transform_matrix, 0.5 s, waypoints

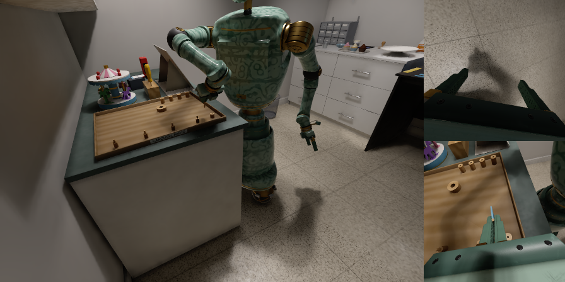R 421 -61 896, -32 -63 -70, -89 45 0, 4. L -123 393 443, 8 46 -89, 84 45 30, 110. Base. Camera 1104 468 1233, -67 -49 -55, -56 83 -6
right matrix: -0.315 -0.893 -0.320 0.421 -0.630 0.450 -0.633 -0.061 0.709 0.002 -0.705 0.896; gripper: 0.004
left matrix: -0.535 0.842 0.075 -0.123 0.769 0.448 0.456 0.393 0.350 0.302 -0.887 0.443; gripper: 0.110
base: 0.000 0.000 0.000

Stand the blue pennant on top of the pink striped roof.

right matrix: -0.324 -0.882 -0.343 0.452 -0.616 0.471 -0.631 -0.257 0.718 0.007 -0.696 0.964
